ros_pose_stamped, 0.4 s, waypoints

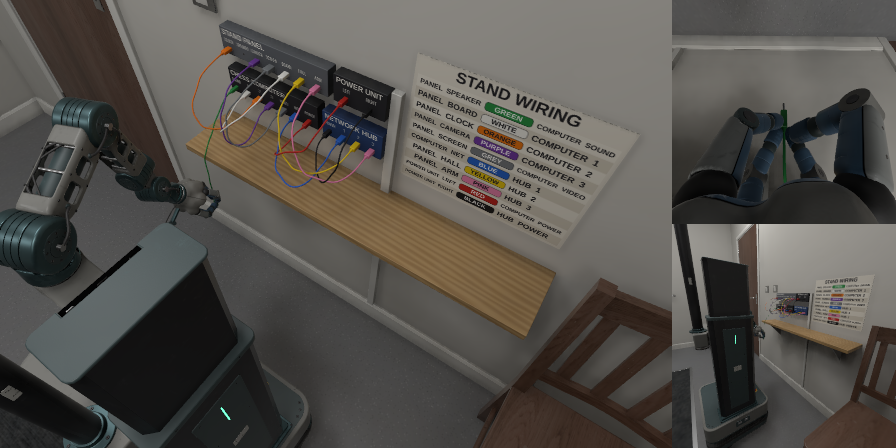R 333 -467 592, 1 -61 -79, 71 -55 44, 9, tips 0 -14 158, 21 0 125, 0 14 161, -14 0 160. Base. Camera -528 68 1693, 35 -50 -80, -82 -57 0
pose: {position: {x: 0.3326, y: -0.4673, z: 0.5921}, orientation: {x: 0.872, y: 0.365, z: -0.120, w: 0.302}}
gripper: {position: 0.0094}
thumb: {thumb_x: 0.0000, thumb_y: -0.0142, thumb_z: 0.1576}
index: {index_x: 0.0208, index_y: 0.0000, index_z: 0.1247}
middle: {middle_x: 0.0000, middle_y: 0.0142, middle_z: 0.1606}
ring: {ring_x: -0.0142, ring_y: 0.0000, ring_z: 0.1604}
base: {forward: 0.0000, left: 0.0000, turn_left: 0.000}

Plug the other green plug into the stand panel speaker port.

pose: {position: {x: 0.3290, y: -0.4093, z: 0.7190}, orientation: {x: 0.879, y: 0.279, z: -0.118, w: 0.368}}
gripper: {position: 0.0000}
thumb: {thumb_x: 0.0000, thumb_y: -0.0141, thumb_z: 0.1569}
index: {index_x: 0.0208, index_y: 0.0000, index_z: 0.1246}
middle: {middle_x: 0.0000, middle_y: 0.0059, middle_z: 0.1571}
ring: {ring_x: -0.0062, ring_y: 0.0000, ring_z: 0.1569}
